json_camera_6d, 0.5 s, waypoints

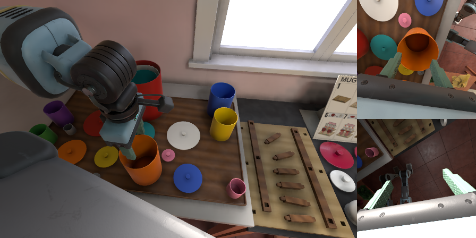R 355 154 165, 0 61 79, 92 31 -25, 110. L -107 58 408, 0 61 79, -16 78 -61, 63. Base. Head 24 52. Camera 542, 0 -62 -79
{"right": {"position": [0.355, 0.154, 0.165], "rotation": [0.400, -0.723, 0.563, 0.917, 0.315, -0.246], "gripper": 0.110}, "left": {"position": [-0.107, 0.058, 0.408], "rotation": [0.987, 0.124, -0.099, -0.158, 0.779, -0.606], "gripper": 0.063}, "base": [0.000, 0.000, 0.000], "head": [0.419, 0.905]}

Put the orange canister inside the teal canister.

{"right": {"position": [0.355, 0.154, 0.165], "rotation": [0.400, -0.723, 0.563, 0.917, 0.315, -0.246], "gripper": 0.110}, "left": {"position": [-0.107, 0.066, 0.411], "rotation": [0.987, 0.124, -0.100, -0.160, 0.775, -0.611], "gripper": 0.063}, "base": [0.000, 0.000, 0.000], "head": [0.417, 0.904]}
